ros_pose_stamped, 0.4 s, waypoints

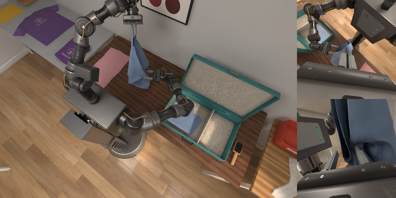R 471 -56 323, -50 85 17, 86 51 0, 52. L 495 27 636, -54 -35 -76, -54 84 0, 4. Base. Camera -15 -450 1261, 31 24 -92, 56 -83 -3
right_pose: {position: {x: 0.4713, y: -0.0564, z: 0.3229}, orientation: {x: -0.319, y: -0.560, z: -0.381, w: 0.663}}
right_gripper: {position: 0.0520}
left_pose: {position: {x: 0.4950, y: 0.0272, z: 0.6360}, orientation: {x: 0.263, y: -0.902, z: 0.097, w: 0.329}}
left_gripper: {position: 0.0036}
base: {forward: 0.0000, left: 0.0000, turn_left: 0.000}

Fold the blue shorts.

right_pose: {position: {x: 0.4662, y: -0.0498, z: 0.3237}, orientation: {x: -0.320, y: -0.560, z: -0.382, w: 0.662}}
left_pose: {position: {x: 0.4947, y: 0.0273, z: 0.6364}, orientation: {x: 0.263, y: -0.901, z: 0.097, w: 0.330}}
left_gripper: {position: 0.0053}
